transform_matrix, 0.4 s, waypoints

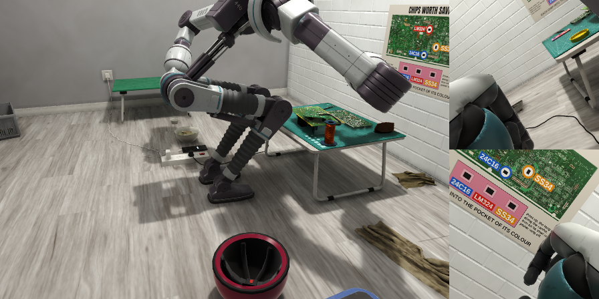R 694 -228 453, 42 -4 -91, 90 -7 42, 7, tips 24 39 133, 26 78 135, 9 54 93. L 26 384 282, 34 5 -94, -93 -12 -35, 0, tips 30 -54 100, 26 -60 154, 8 -55 93. Base. Camera -460 -1414 843, 29 87 -39, 95 -32 -2
right matrix: 0.083 0.905 0.418 0.694 0.997 -0.075 -0.035 -0.228 0.000 0.419 -0.908 0.453; gripper: 0.007; thumb: 0.024 0.039 0.133; index: 0.026 0.078 0.135; middle: 0.009 0.054 0.093
left matrix: 0.129 -0.931 0.342 0.026 -0.992 -0.119 0.052 0.384 -0.008 -0.346 -0.938 0.282; gripper: 0.000; thumb: 0.030 -0.054 0.100; index: 0.026 -0.060 0.154; middle: 0.008 -0.055 0.093
base: 0.000 0.000 0.000

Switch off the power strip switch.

done
